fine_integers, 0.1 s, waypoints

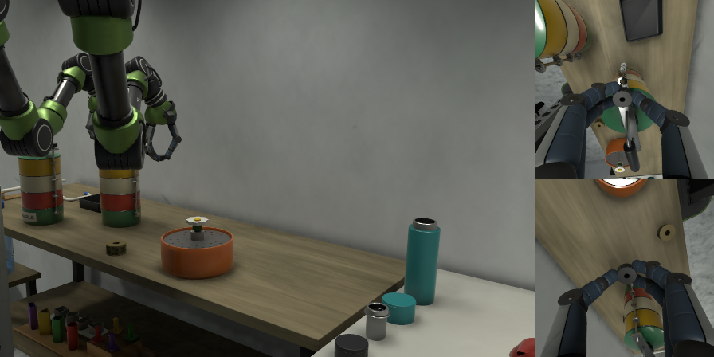R 524 110 1056, 0 -1 -100, -95 32 0, 18, tips 0 -17 145, 12 18 147, -12 18 147. L 569 426 1065, 0 -1 -100, 96 -28 0, 16, tips 0 16 146, 12 -15 147, -12 -19 147. Base. Camera -538 -1051 1322, 79 58 -21, 60 -80 2
52392,10999,105601,18308,-25397,127,1781,0,-1719,14474,1152,1786,14668,-1151,1758,14656,56877,42605,106512,25092,18841,-67,1635,0,1640,14552,1151,-1535,14681,-1152,-1874,14663,0,0,0

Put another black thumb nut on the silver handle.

54052,17518,107415,20697,-23642,54,347,0,-857,14194,1151,1000,14427,-1151,1035,14423,56871,42642,106410,25164,18735,-73,173,0,603,14207,1151,-1019,14542,-1152,-731,14288,9,85,5
